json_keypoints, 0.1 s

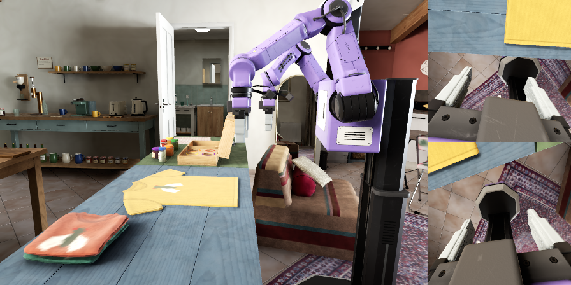R 345 -75 1033, -1 1 -100, 1 -100 -1, 94. L 415 309 1049, -2 1 -100, 1 -100 -1, 94. Base. Camera 304 1199 1197, 22 -96 -19, -97 -22 0
{"right": {"points": [345.8, -75.8, 1153.1, 344.4, -17.8, 1033.6, 345.7, -131.8, 1032.6]}, "left": {"points": [417.6, 307.6, 1168.5, 415.3, 251.8, 1047.9, 414.2, 365.8, 1049.1]}, "base": [0.0, 0.0, 0.000]}

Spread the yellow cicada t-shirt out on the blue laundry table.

{"right": {"points": [346.2, -72.5, 1152.7, 344.7, -14.8, 1033.1, 346.0, -128.8, 1032.3]}, "left": {"points": [422.7, 315.3, 1163.3, 419.6, 258.7, 1043.2, 418.4, 372.7, 1043.6]}, "base": [49.7, 0.0, 0.000]}
